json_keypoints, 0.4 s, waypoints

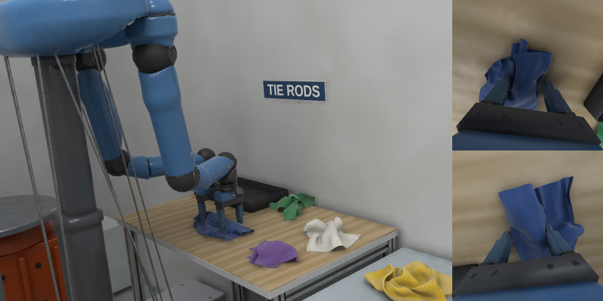R 423 -19 886, 0 0 -100, -100 1 0, 68. L 423 98 886, 0 0 -100, 100 -1 0, 68. Base. Camera -632 -1452 1544, 58 78 -22, 79 -61 -9
{"right": {"points": [422.9, -19.6, 1005.9, 466.8, -19.8, 885.8, 378.5, -19.0, 886.0]}, "left": {"points": [423.1, 98.0, 1005.6, 467.2, 97.5, 885.6, 379.5, 98.0, 885.5]}, "base": [0.0, 0.0, 0.000]}

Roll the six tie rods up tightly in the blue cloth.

{"right": {"points": [423.3, -19.7, 997.2, 467.3, -19.9, 877.1, 379.1, -19.1, 877.2]}, "left": {"points": [423.4, 97.8, 997.8, 467.4, 97.3, 877.9, 379.8, 97.9, 877.7]}}
